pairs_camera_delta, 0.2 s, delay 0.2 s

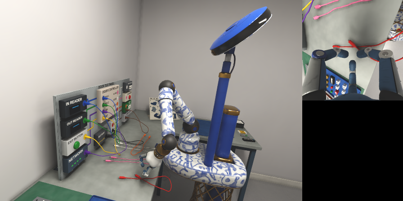R -36 384 887, -49 72 49, 66 67 -34, 23, tips 0 -20 133, 17 10 133, -17 9 132. Base. Camera 663, 8 -97 -24

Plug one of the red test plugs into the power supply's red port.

position x=-5 y=+18 z=+4 rotation rx=+0.0 ry=+3.2 rz=+1.3 grip=-1 thumb thumb_x=+0 thumb_y=+0 thumb_z=+0 index index_x=+0 index_y=-1 index_z=+0 middle middle_x=+0 middle_y=+0 middle_z=+0 | base forward=+0 left=+0 turn_left=+0.0
